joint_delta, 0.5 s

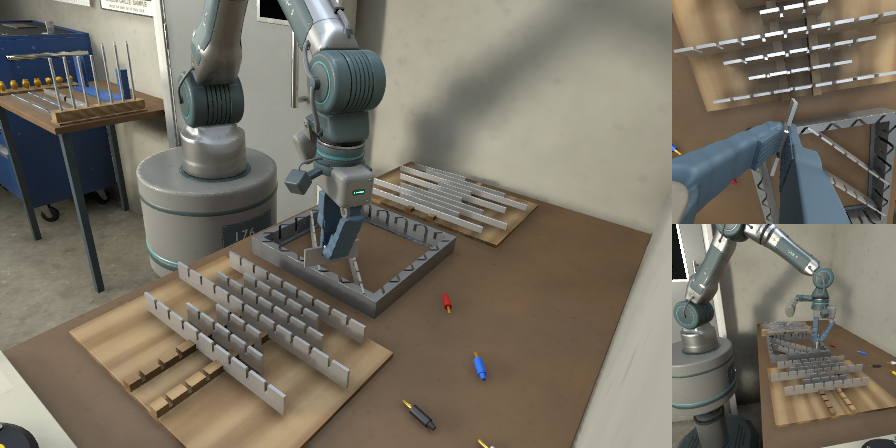R joints 15 29 97 0 55 -84, 568 -146 918, -2 0 -100, -93 36 2, 3. Torso joints 96. Base. Camera 954 -575 1273, -59 66 -47, 72 69 6

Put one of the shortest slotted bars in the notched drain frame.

R380493519498491310497 B500500500
